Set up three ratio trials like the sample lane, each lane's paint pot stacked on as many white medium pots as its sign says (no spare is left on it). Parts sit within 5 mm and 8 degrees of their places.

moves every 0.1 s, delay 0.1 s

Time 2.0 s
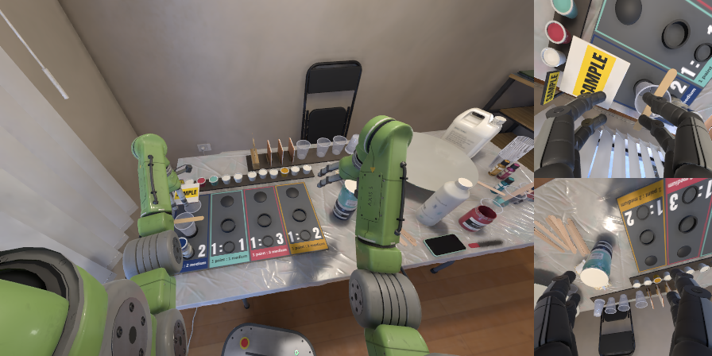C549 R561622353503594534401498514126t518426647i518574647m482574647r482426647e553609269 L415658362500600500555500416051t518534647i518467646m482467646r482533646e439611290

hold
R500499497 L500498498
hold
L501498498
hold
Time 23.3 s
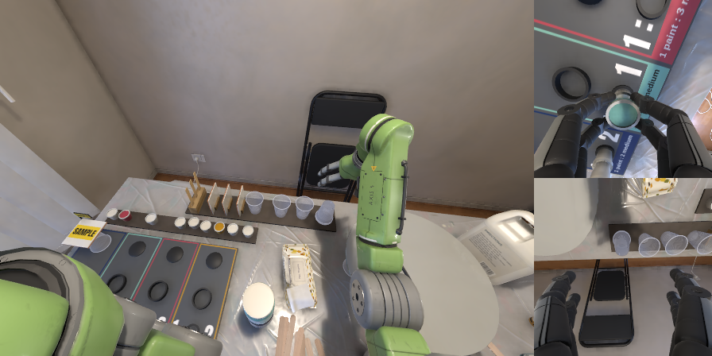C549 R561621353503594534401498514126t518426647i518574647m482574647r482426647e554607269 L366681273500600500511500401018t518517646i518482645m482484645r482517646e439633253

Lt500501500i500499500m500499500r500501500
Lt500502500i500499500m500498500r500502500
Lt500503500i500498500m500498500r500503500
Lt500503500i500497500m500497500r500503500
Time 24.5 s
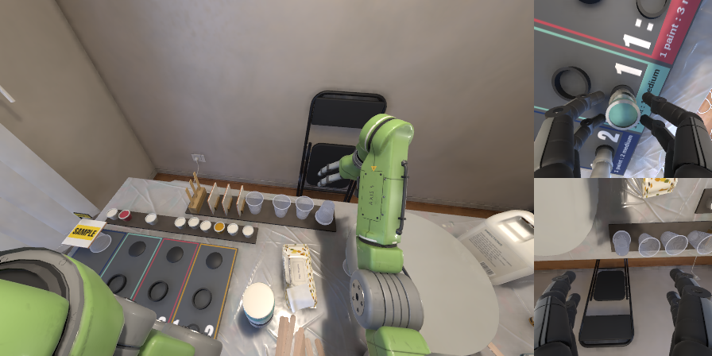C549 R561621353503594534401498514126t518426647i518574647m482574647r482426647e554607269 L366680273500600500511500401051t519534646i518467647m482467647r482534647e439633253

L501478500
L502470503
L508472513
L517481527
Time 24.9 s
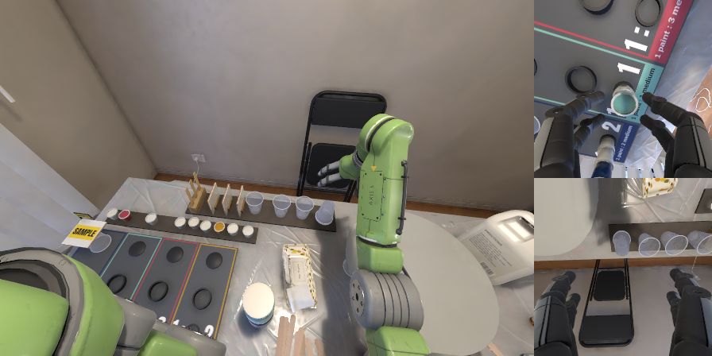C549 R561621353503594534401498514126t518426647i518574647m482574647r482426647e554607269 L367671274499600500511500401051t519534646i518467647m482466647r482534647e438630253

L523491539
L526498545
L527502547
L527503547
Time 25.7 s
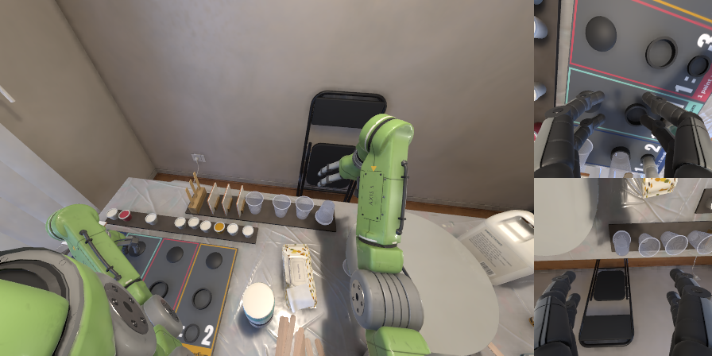C549 R561621353503594534401498514126t518426647i518574647m482574647r482426647e554607269 L387670311499600499511499401051t519534646i518467647m482466647r482534647e442625259

L527503547
L527503547
L527503547
L527503548
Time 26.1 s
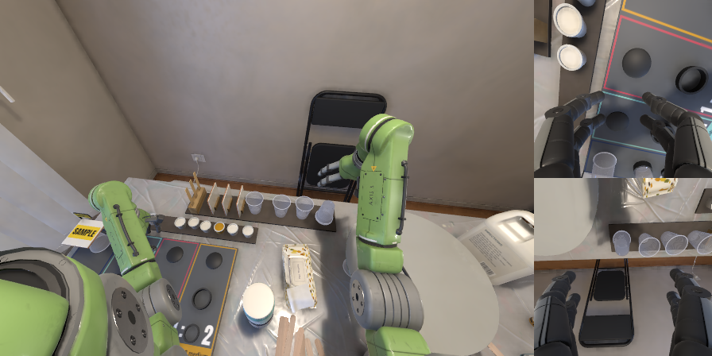C549 R561621353503594534401498514126t518426647i518574647m482574647r482426647e554607269 L398671330499600499511499401051t519534646i518467647m482466647r482534647e440623266

L526506546
L525510544
L520514535
L513516522
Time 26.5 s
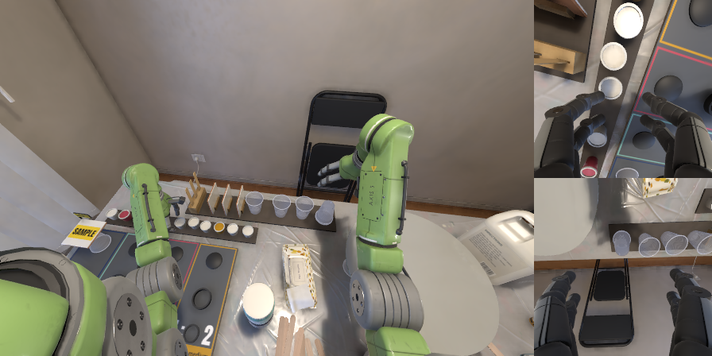C549 R561621352503594534401498514126t518426647i518574647m482574647r482426647e554607268 L409676351500600499511499401051t519534646i518466647m482466647r482534647e439621280

L506512509
L501506502
hold
hold
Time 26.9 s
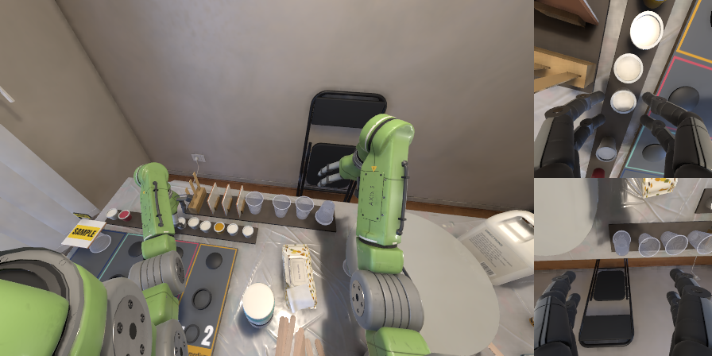C549 R561621352503594534401498514126t518426647i518574647m482574647r482426647e554607269 L411679353500600500511500401051t519534646i518466647m482466647r482534647e439622282

hold
L500505498t500495500i500506500m500505500r500494500
L500512498t500489500i500511500m500511500r500489500
L500519498t500488500i500512500m500512500r500488500
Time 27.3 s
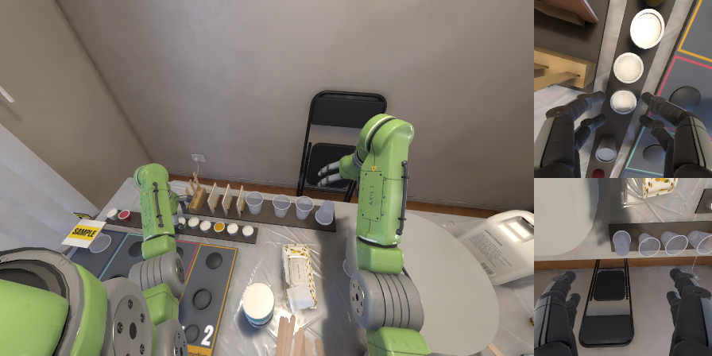C549 R561621352503594534401498514126t518426647i518574647m482574647r482426647e553607269 L411682353500600500511500401041t519529647i518471647m482471647r482529647e439623282

L500520499501499500500t500488500i500512500m500512500r500488500
L500518498t500498499i500504499m500503499r500496499
L501512499t500496498i500507497m500507497r500493497
L501506499i500506497r500494497
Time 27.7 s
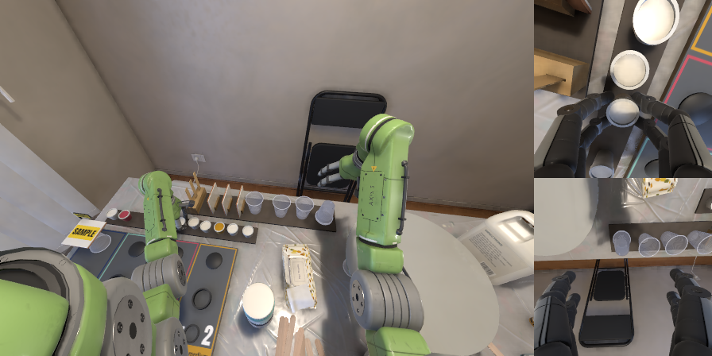C549 R561621352503594534401498514126t518426647i518574647m482574647r482426647e554607269 L410689353500600500512500401023t519520646i518480646m482480646r482520646e440625281

Lt500496499i500506498m500506498r500494498
Li500505499r500494499
L500498499
L500491498500501500500
L498483495500502500500t500499500i500503499m500503500r500496499
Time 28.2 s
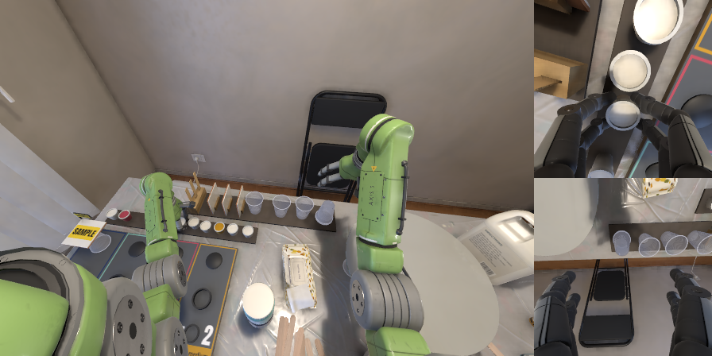C549 R561621353503594534401498514126t518426647i518574647m482574647r482426647e554607269 L411689353500600500512500401018t519517645i518483645m482483645r482518645e440626281

L492476484500507500500t500501500i500502499m500501500r500498499
L484474471500512500500
L479480459500515500500t500499500r500497499
L475487453500517500500i500503499m500503499r500495498
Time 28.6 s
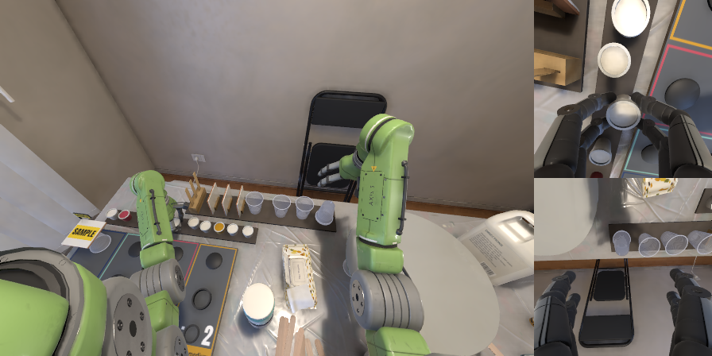C549 R561621352503594534401498514126t518426647i518574647m482574647r482426647e554607268 L406680345500600501500501400019t519519645i518483645m482483645r482518645e440625273

L473493450499518500500t500497499i500504499m500504499r500494498
L473494451499518500500i500505499
L473495450499518500500r500494498
L473495450499518500500
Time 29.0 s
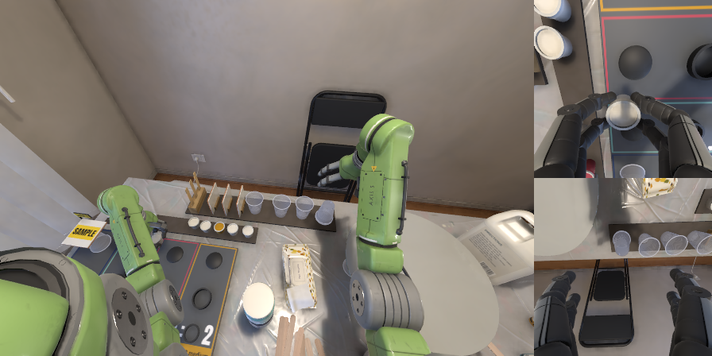C549 R561621353503594534401498514126t518426647i518574647m482574647r482426647e554607269 L397677328500600501479501402018t519517645i518483645m482483645r482518645e441626265

L473496449499519500500
L473496450499518501500
L474497451500517501500
L475500454499516500500
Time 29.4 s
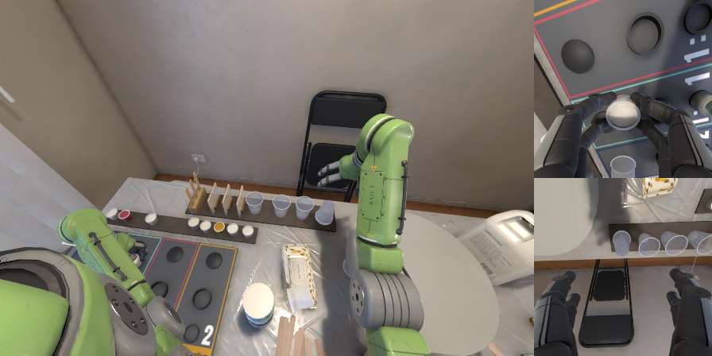C549 R561621353503594534401498514126t518426647i518574647m482574647r482426647e554607269 L384675305500600501452501413018t519517645i518483645m482483645r482518645e443628256

L481503465499512500500
L488505477499508501500
L494504488
Lt500501500i500502499m500501499r500498499
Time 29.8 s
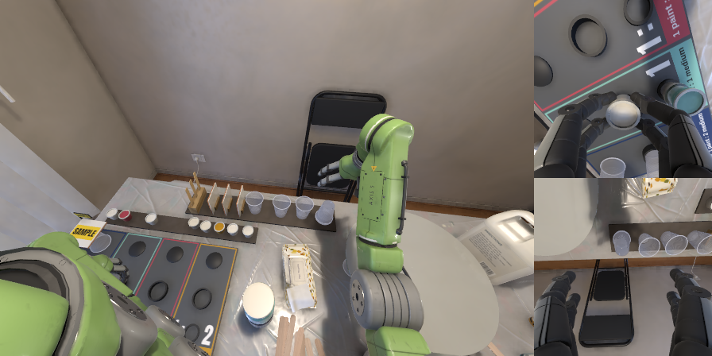C549 R561621353503594534401498514126t518426647i518574647m482574647r482426647e554607269 L378677293501600501439501421018t519517645i518483645m482483645r482518645e443630255

hold
L501500500
Lt500499500i500501500m500501500 B499499500
B495493500
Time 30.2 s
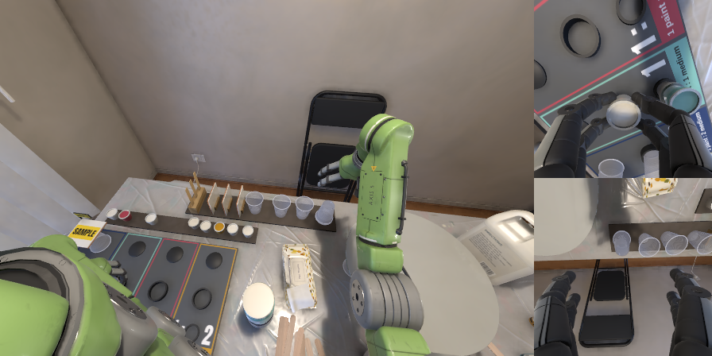C549 R561621353503594534401498514126t518426647i518574647m482574647r482426647e554607269 L377677292500600500438500421019t519519645i518483645m482483645r482518645e442630254

B487481500
Li500502499r500497500 B479468500
B472457499
B468452499
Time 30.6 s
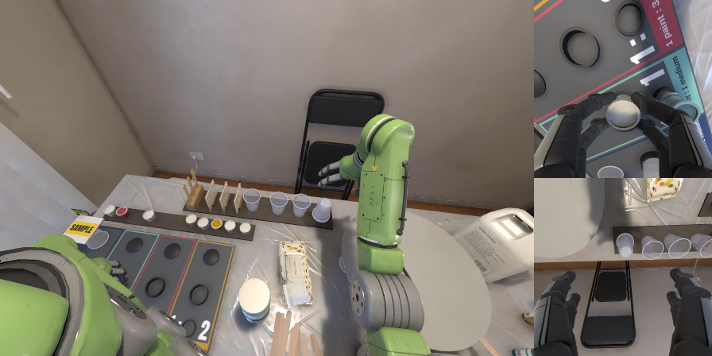C549 R562621352504594534401499514126t518426647i518574647m482574647r482426647e559607264 L379678291500600500438500421019t519518645i518483645m482483645r482518645e448630250

B468452499
B472458500
B479468500
L496503503 B488482500
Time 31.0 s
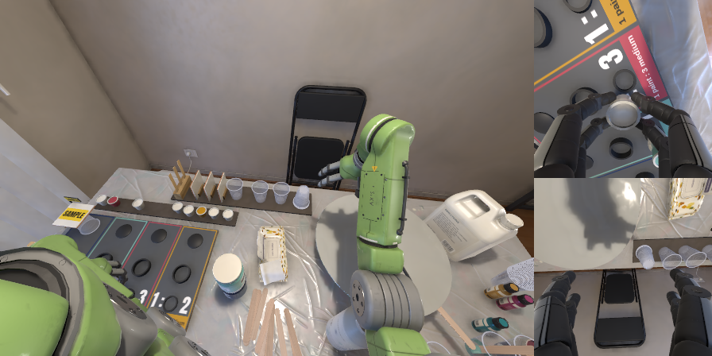C548 R560621353503594534401498514126t518426647i518574647m482574647r482426647e552607271 L376676293499600500439500421019t519518645i518483645m482482645r482518646e441630256

hold
hold
hold
hold
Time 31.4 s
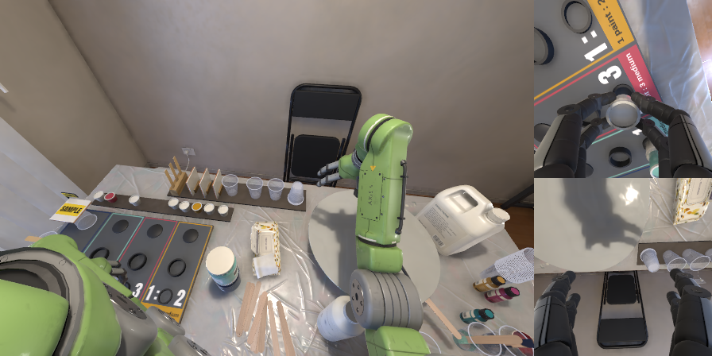C549 R560621353503594534401498514126t518426647i518574647m482574647r482426647e553607270 L376677293500600500439500421019t519518645i518483645m482482645r482518646e442630255

hold
hold
hold
hold
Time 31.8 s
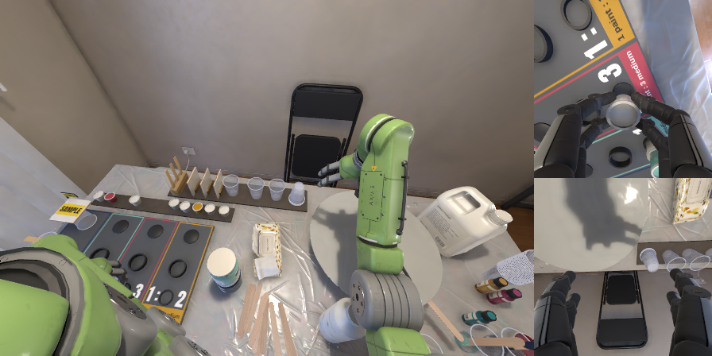C549 R561621353503594534401498514126t518426647i518574647m482574647r482426647e554607269 L377677292500600500439500421019t519518645i518483645m482482645r482518646e443630255

hold
hold
L500508498
L500516498
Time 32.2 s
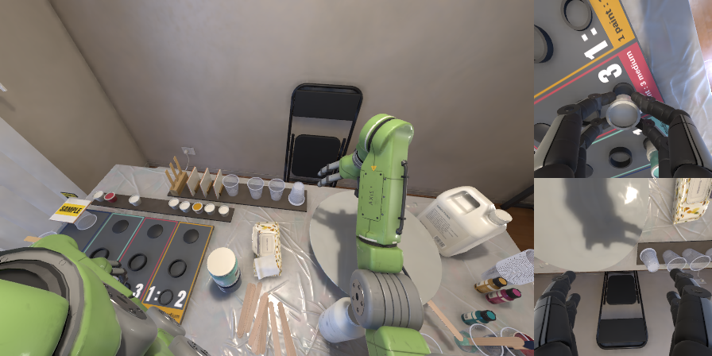C549 R561621353503594534401498514126t518426647i518574647m482574647r482426647e554607269 L377677292500600500439500421019t519518645i518483645m482482645r482518646e443630254

L500519498
L500517499
L500510499r500497499
hold
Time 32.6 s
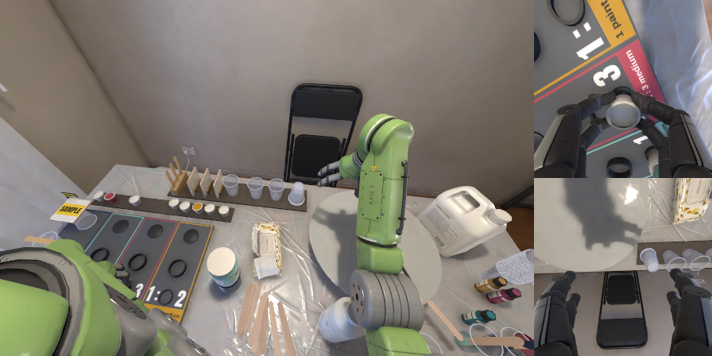C549 R561621353503594534401498514126t518426647i518574647m482574647r482426647e554607269 L377684292500600500439500421019t519518645i518483645m482482645r482518646e443633254

L501499499
hold
hold
hold
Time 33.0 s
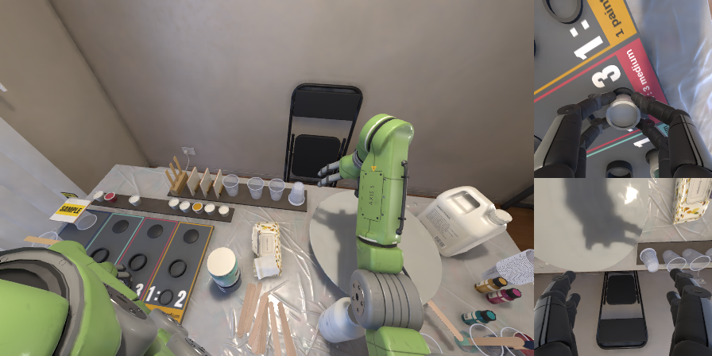C549 R561621353503594534401498514126t518426647i518574647m482574647r482426647e554607269 L377686292500600500439500421019t519518645i518483645m482482645r482518646e443633254

L501503499
L501506499
L501507499
L501505499
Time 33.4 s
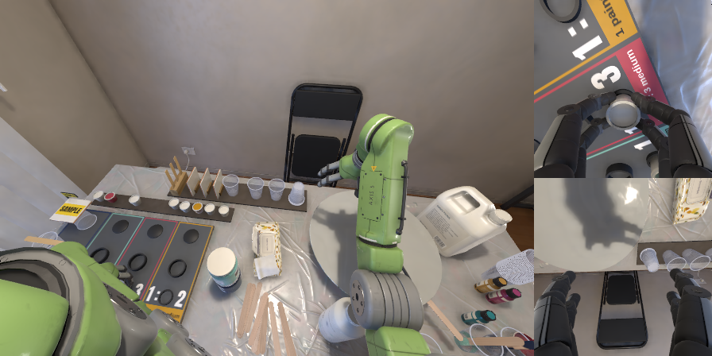C549 R561621353503594534401498514126t518426647i518574647m482574647r482426647e554607269 L377688292500600500439500421019t519518645i518483645m482482645r482518646e444634254

hold
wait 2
Li500501500m500501500r500498500
Li500501500m500501500r500499500
Lt500501500i500499500m500499500r500501500
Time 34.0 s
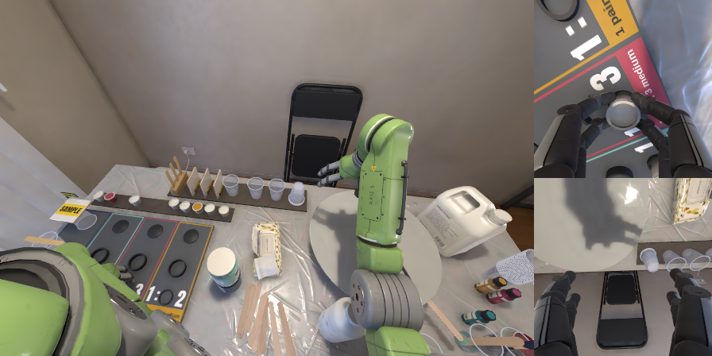C549 R561621353503594534401498514126t518426647i518574647m482574647r482426647e554607269 L377688292500600500439500421019t519518645i518483645m482482645r482518646e444634254

Lt500502500i500498500m500498500r500502500
Lt500503500i500497500m500497500r500503500
Lt500503500i500497500m500497500r500503500
Lt500509501i500491501m500491501r500509501
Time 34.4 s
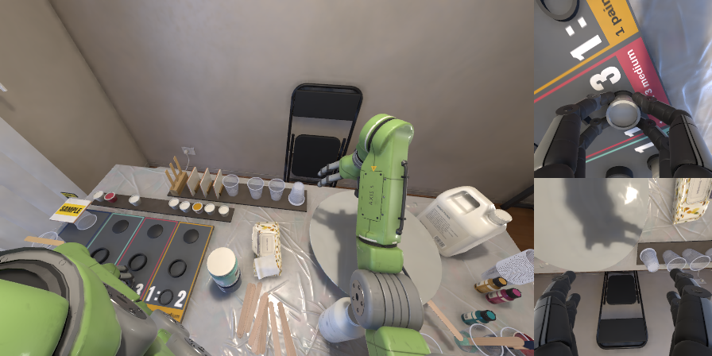C549 R561621353503594534401498514126t518426647i518574647m482574647r482426647e554607269 L377688292500600500439500421024t519521645i518480645m482480645r482521646e444634254

Lt500512501i500488501m500488501r500512500
Lt500510501i500489501m500489501r500510500
Lr500506500
hold
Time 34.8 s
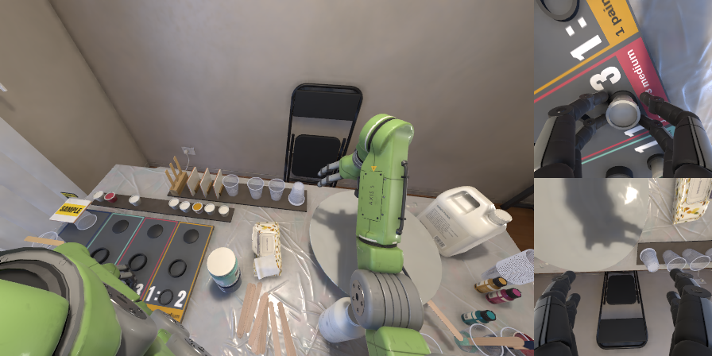C549 R561621353503594534401498514126t518426647i518574647m482574647r482426647e554607269 L377688292500600500439500421046t519532646i518470646m482470646r482531646e444634254

Li500498500m500498500
L500495499t500501500
L500486499
L501475502
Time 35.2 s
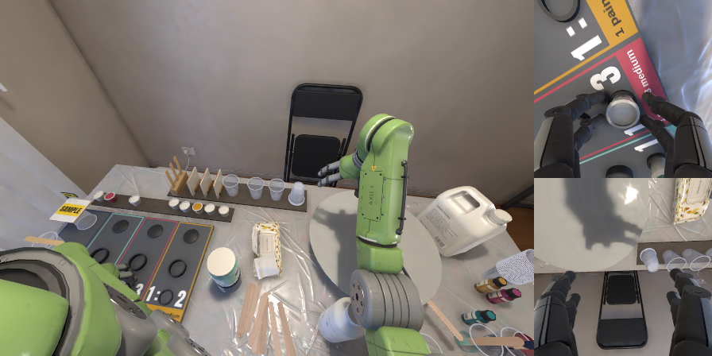C549 R561621353503594534401498514126t518426647i518574647m482574647r482426647e554607269 L377687292500600500439500421051t519534647i518466646m482466646r482533646e444634254

L502467506
L505468519
L509478535
L512488549
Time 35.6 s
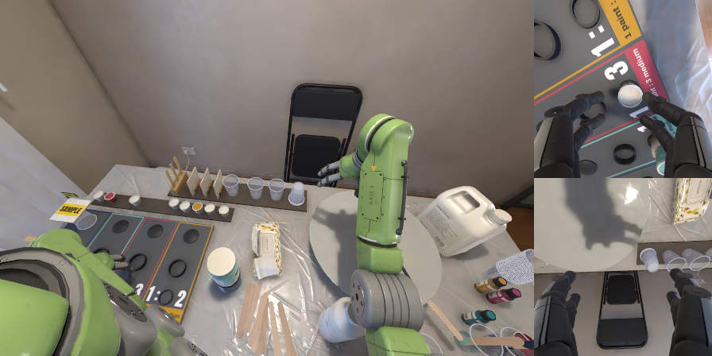C549 R561621353503594534401498514126t518426647i518574647m482574647r482426647e553607269 L379675300499600500439500421052t519534647i518466646m482466646r482533646e441628257

L513495555
L513498556
L513500555
L514500556
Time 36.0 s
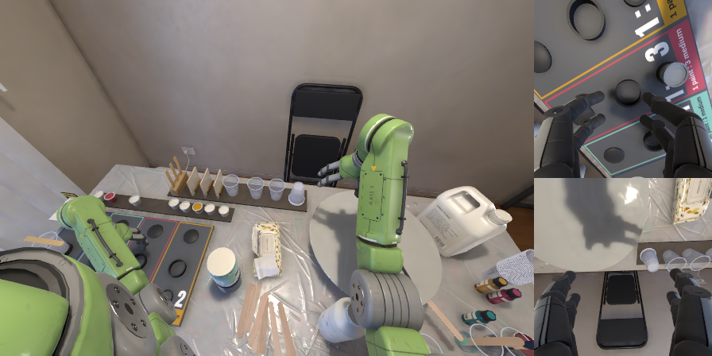C549 R561621353503594534401498514126t518426647i518574647m482574647r482426647e554607269 L384674323500600499439499421052t519534647i518466646m482466646r482533646e436625267

Re500499500 L514499556e489495534
L514499556
L514500556
L513499556
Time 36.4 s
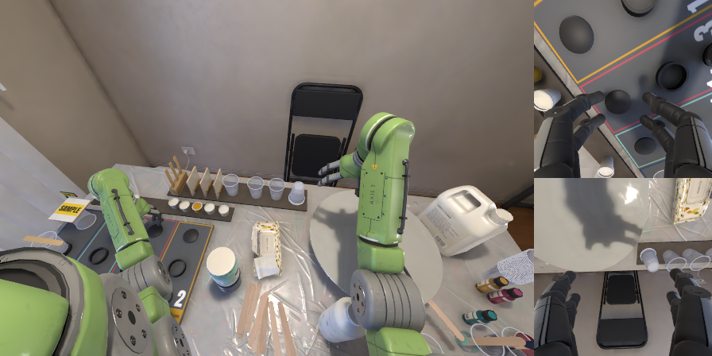C549 R561620353503594534401498514126t518426647i518574647m482574647r482426647e554606269 L389673343500600499439499421052t519534647i518466646m482466646r482533646e432622278

L513499556
L513501555
L513505554
L511509544
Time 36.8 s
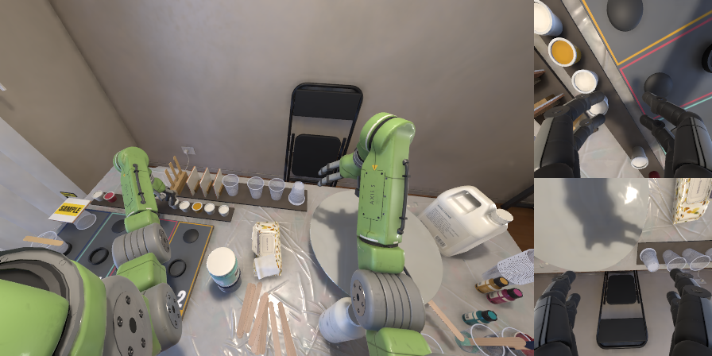C549 R561620352503594534401498514126t518426647i518574647m482574647r482426647e554606268 L395674369500600499439499421052t519534647i518466646m482466646r482533646e428612300

L507512528
L503511513
L500506503
L500501499
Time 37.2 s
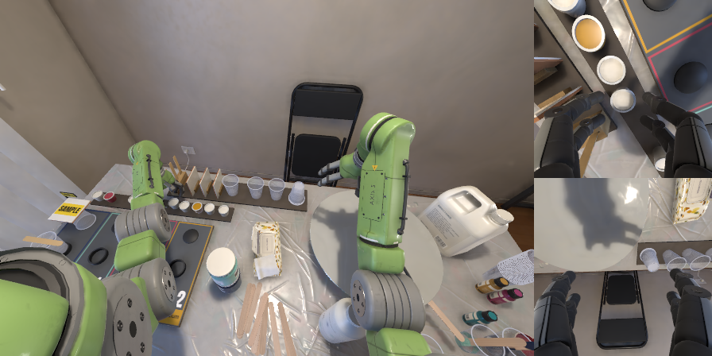C549 R561620352503594534401498514126t518426647i518574647m482574647r482426647e554606268 L397678377500600499439499421052t519534647i518466646m482466646r482533646e428609306

hold
hold
L500505499t500494500i500505500m500505500r500495500
L500512498t500489500i500511500m500511500r500489500
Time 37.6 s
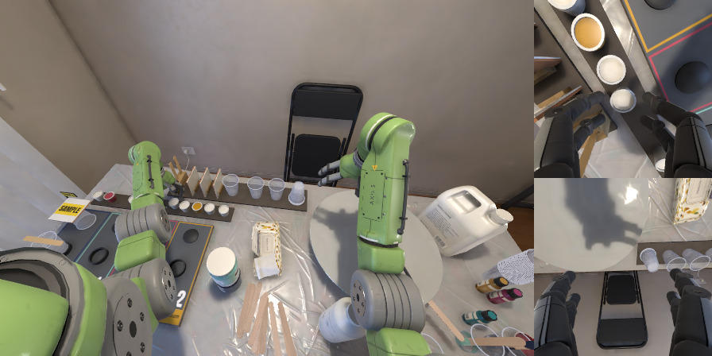C549 R561620352503594534401498514126t518426647i518574647m482574647r482426647e554606268 L397679377500600500439500421051t519534647i518466646m482466646r482533646e428610306

L500518497t500488500i500512500m500512500r500488500
L501520498t500488500i500512500m500512500r500488500
L501518498t500498499i500503499m500502499r500498499
L501512498t500496498i500507498m500506498r500494498
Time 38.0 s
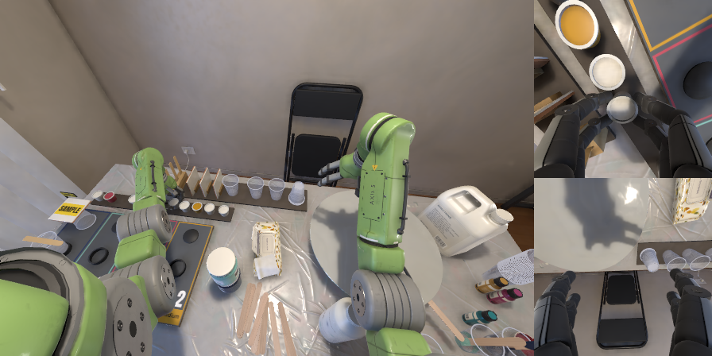C549 R561620352503594534401498514126t518426647i518574647m482574647r482426647e554606268 L397687377500600500439500421023t519519647i518480646m482479646r482520646e427612307

L500505499t500495498i500507498m500507498r500493498
Lt500494499i500507498m500508498r500492498
L501499499i500506499
L501498499m500506499
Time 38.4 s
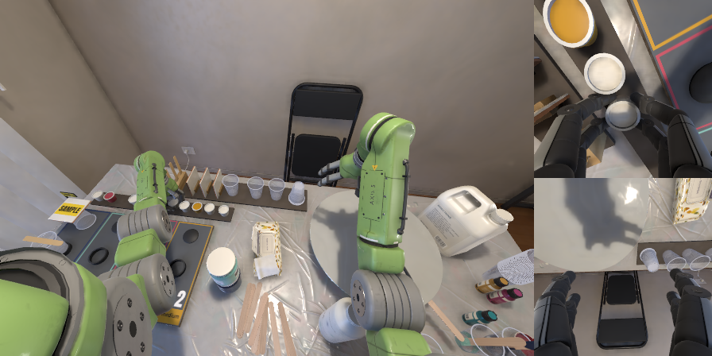C549 R561620352503594534401498514126t518426647i518574647m482574647r482426647e554606268 L397689377500600500439500421017t519516645i518483645m482482645r482516645e427612307

L501491498
L501481497r500494498
L499467492500499500500t499496499i500506498m500506498
L497460484500497500500t499495498
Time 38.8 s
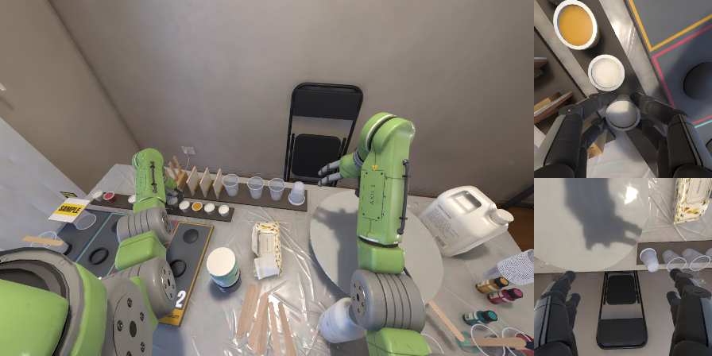C549 R561620352503594534401498514126t518426647i518574647m482574647r482426647e554606268 L397682376500600500439500421017t519516646i518484646m482483646r482516645e428612305

L495461474500496500500
L493467465500496500500m500507498e502505475
L491475456499497499500e502510470
Re500500501 L488481449499496499500t500496499e503510466
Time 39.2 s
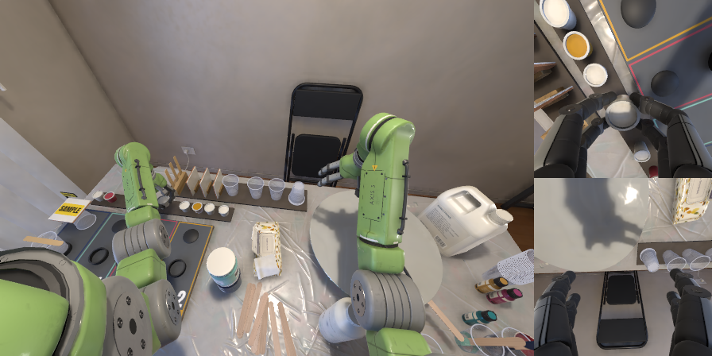C549 R561621352503594534401498514126t518426647i518574647m482574647r482426647e554606268 L394669363500600501443501418016t518516645i518484646m482483646r482516645e429615294

L488488445499496500500
L488492444499495500500
L488497443499495500500
L487499444499495500500
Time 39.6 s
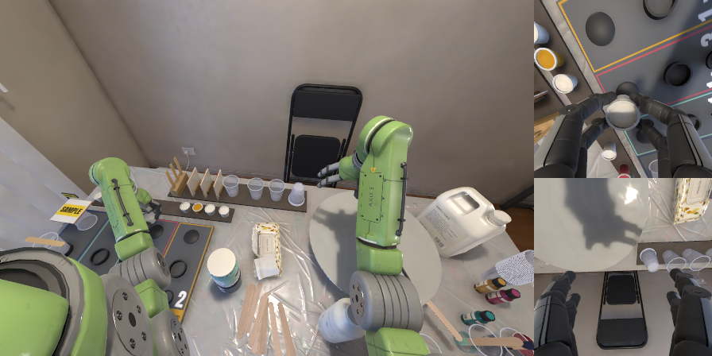C549 R561622352503594534401498514126t518426647i518574647m482574647r482426647e554608268 L388666341499600501449501414017t519516646i518484646m482483646r482516645e432620278

L487502444499496499500
L487502443499496499500
L488502443499495500500
L488503444499495500500
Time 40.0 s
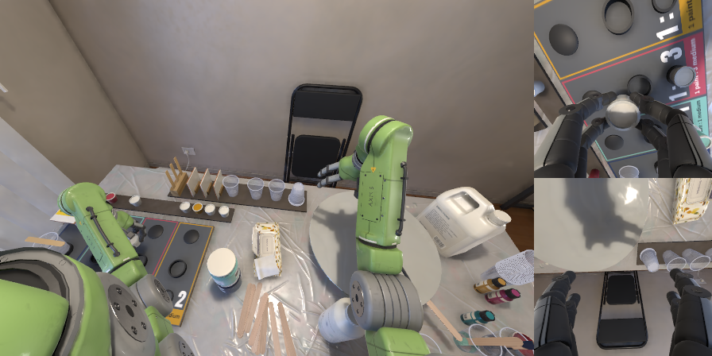C549 R561622353503594534401498514126t518426647i518574647m482574647r482426647e554608268 L384667321500600501453501412017t519516646i518484646m482483646r482516645e435622268

L488506444499496500500
L488510446499496500500
L490516454499496500500e510513484
L492522465499497500500
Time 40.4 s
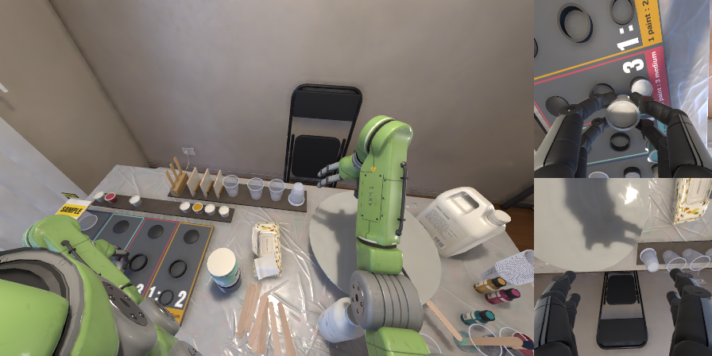C549 R561622353503594534401498514126t518426647i518574647m482574647r482426647e554607269 L378671297500600501459501409017t519516646i518484646m482483646r482516645e441625256

L496522479
L498516491
L500509498
hold
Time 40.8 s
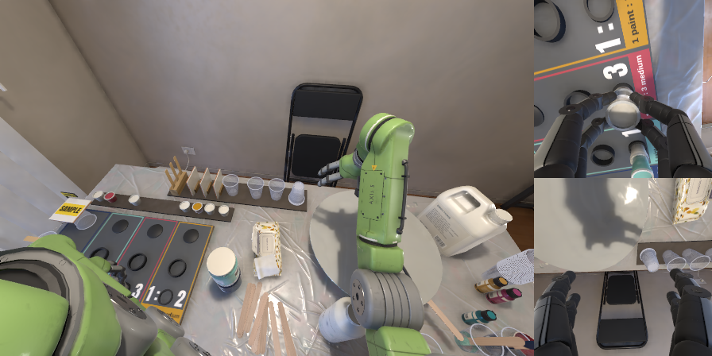C549 R561621353503594534401498514126t518426647i518574647m482574647r482426647e554607269 L377677292500600500460500408017t519516646i518484646m482483646r482516645e443628254

hold
hold
L500503498
L500507498
L500508499
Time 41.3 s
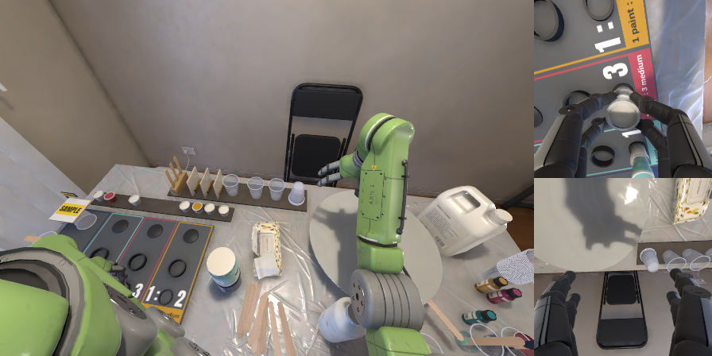C549 R561621353503594534401498514126t518426647i518574647m482574647r482426647e554607269 L377678292500600500460500408017t519516646i518484646m482483646r482516645e443629254

L501506499
hold
hold
hold
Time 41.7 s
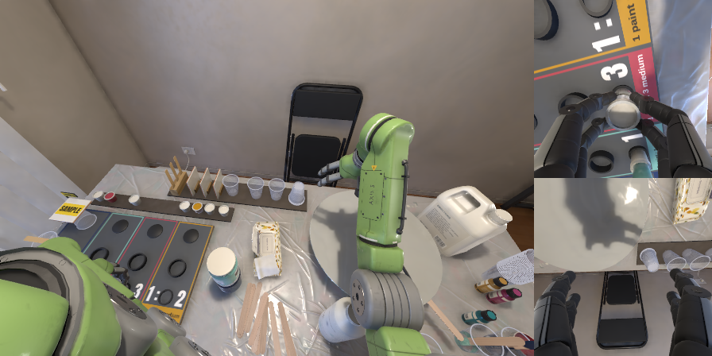C549 R561621353503594534401498514126t518426647i518574647m482574647r482426647e554607269 L377681292500600500460500408017t519516646i518484646m482483646r482516645e443630254

hold
Li500505498m500505498r500496499
Lt500499500i500502500m500502500r500499500
Lt500501500i500499500m500499500r500501500
Lt500501500i500498500m500499500r500501500
Lt500502500i500498500m500498500r500502500
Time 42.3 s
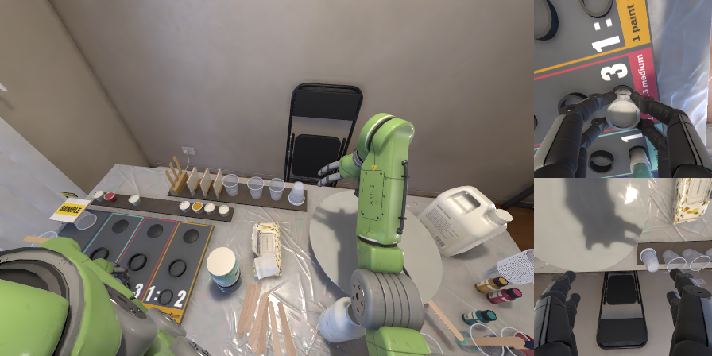C549 R561621353503594534401498514126t518426647i518574647m482574647r482426647e554607269 L377681292500600500460500408018t519517646i518483646m482482646r482517646e443630254

Lt500503500i500497500m500498500r500502500
Lt500507500i500494500m500494500r500506500
Lt500512500i500488500m500488500r500513500
Lt500512501i500487501m500487501r500513501
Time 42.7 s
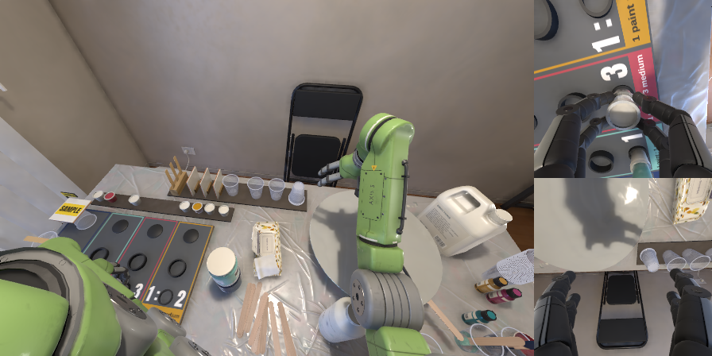C549 R561621353503594534401498514126t518426647i518574647m482574647r482426647e554607269 L377681292500600500460500408026t519521646i518479646m482479646r482520646e443630254

hold
Lt500504500m500495500
Lr500502500
L500498499i500499500
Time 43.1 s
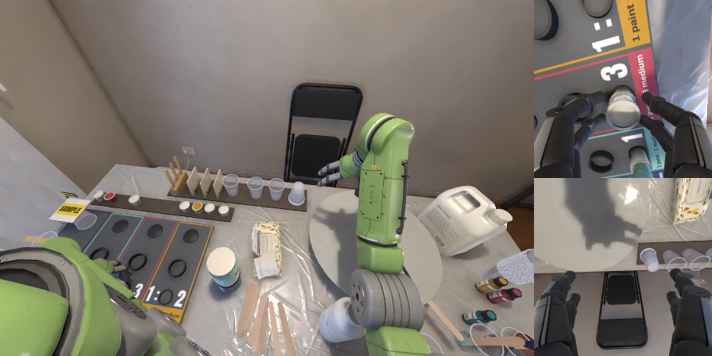C549 R561621353503594534401498514126t518426647i518574647m482574647r482426647e554607269 L377681292500600500460500408051t519534647i518467647m482467647r482533646e443630254

L500490499
L501481500
L503472504500499500500
L505469510500498500500
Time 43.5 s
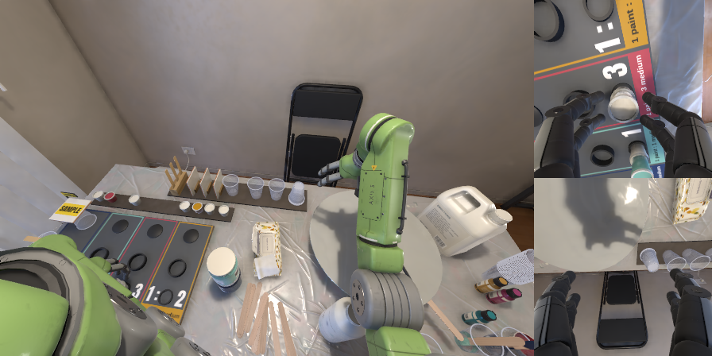C549 R561621353503594534401498514126t518426647i518574647m482574647r482426647e554607269 L377676292500600500460500408051t519534647i518466647m482466646r482534646e443628254

L511477526500497500500
L517489541500497500500
L521497551500496500500
Re500499500 L522501553501495500500e493498519
